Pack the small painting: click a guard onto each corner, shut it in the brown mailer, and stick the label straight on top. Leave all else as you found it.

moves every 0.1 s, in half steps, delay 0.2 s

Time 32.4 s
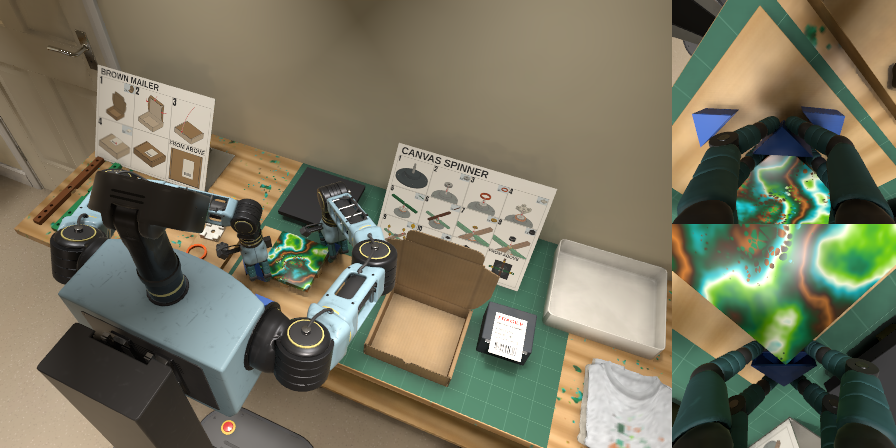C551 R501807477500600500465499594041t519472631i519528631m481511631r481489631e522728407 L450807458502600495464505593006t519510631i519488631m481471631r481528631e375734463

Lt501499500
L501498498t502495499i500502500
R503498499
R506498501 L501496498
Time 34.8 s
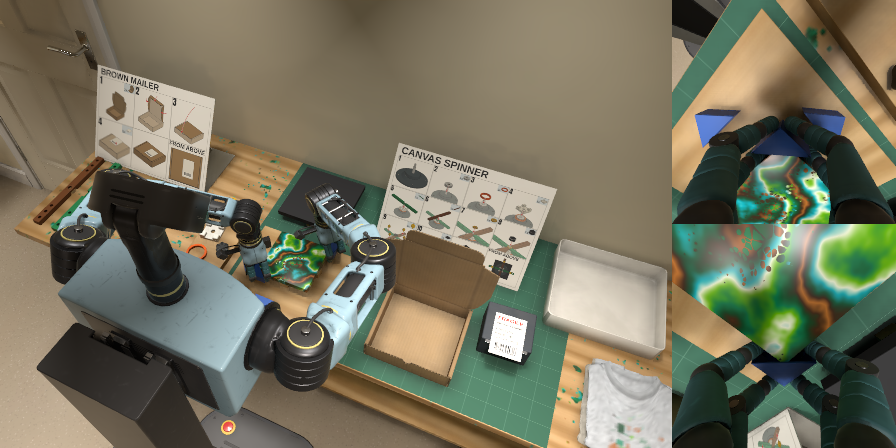C551 R500807477511599505465499594041t519472631i519528631m481510631r481489631e522726407 L450806457502600495464505593005t519508630i519487632m481471631r481529631e375733463

R495498496
hold
hold
hold
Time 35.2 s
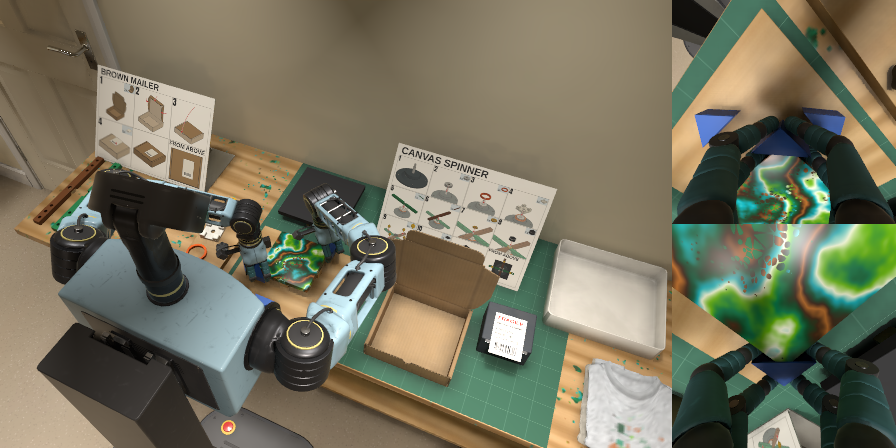C551 R499806477511599505465499594041t519472631i519528631m481510631r481489631e522726408 L450806457502600495464505593005t519508630i519487632m481471631r481529631e375734463

Lt499500502i500508499m500485501r500515501
Lt498500503i500509499
Lt497500503m500484500r500516500
Lt498498501m500484499r500516499
Lt500499499m500487499r500513499
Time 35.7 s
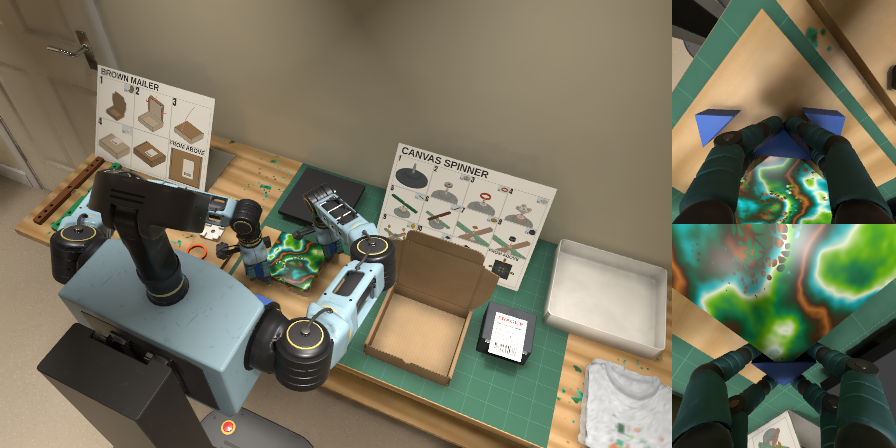C551 R499806477511599505465499594041t519472631i519528631m481510631r481489631e522725408 L450806457502600495464505593002t518509632i519490632m481462632r481538632e375733463

Lt502499498m500492499r500508499
L499500497t502500498m500497499r500503499
hold
hold
